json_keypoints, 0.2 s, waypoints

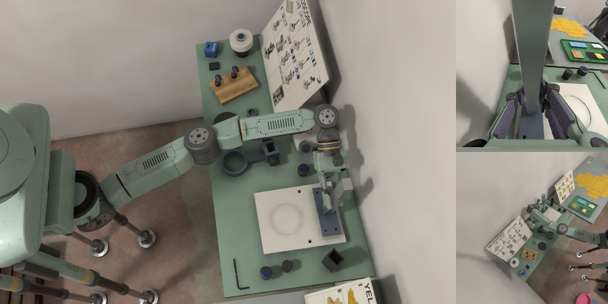R 914 -58 140, -3 -85 -52, -100 -1 9, 24. Base. Camera 677 -397 1295, -4 43 -90, 99 -12 -10
{"arm": {"points": [918.2, 44.8, 202.6, 935.9, -57.4, 138.3, 892.5, -58.0, 142.1]}, "base": [0.0, 0.0, 0.000]}

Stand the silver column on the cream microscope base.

{"arm": {"points": [916.9, 42.0, 202.8, 928.9, -60.4, 139.4, 897.5, -60.8, 142.0]}, "base": [0.0, 0.1, 0.000]}
